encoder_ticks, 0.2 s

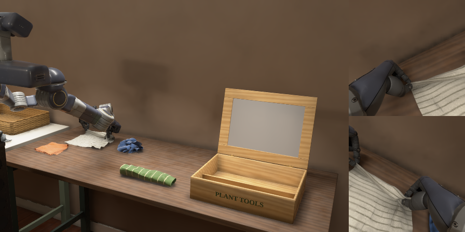R joints 8 61 -67 44 43 -45 41, 698 -26 853, 0 26 -97, 100 1 0, 0, tips 14 38 125, 16 53 126, 6 45 63, -10 43 56, -22 42 51. L joints 20 65 -67 32 66 -42 11, 736 185 855, 0 -26 -97, -100 -1 0, 0, tips 15 -36 124, 17 -51 125, 6 -45 63, -10 -43 56, -22 -42 51. Torso joints 604. Base. Camera -999 -1355 1538, 86 45 -25, 47 -88 2
2143,2743,1289,2547,2540,1537,2511,0,14,38,125,16,53,126,6,45,63,-10,43,56,-22,42,51,2272,2793,1290,2410,2799,1575,2174,0,15,-36,124,17,-51,125,6,-45,63,-10,-43,56,-22,-42,51,604,0,0,2048

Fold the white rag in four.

2126,2746,1295,2511,2550,1553,2498,0,17,60,118,20,33,118,6,45,63,-10,43,56,-22,42,51,2243,2797,1307,2354,2819,1592,2135,0,17,-53,118,21,-32,117,6,-45,63,-10,-43,56,-21,-42,51,604,0,0,2048
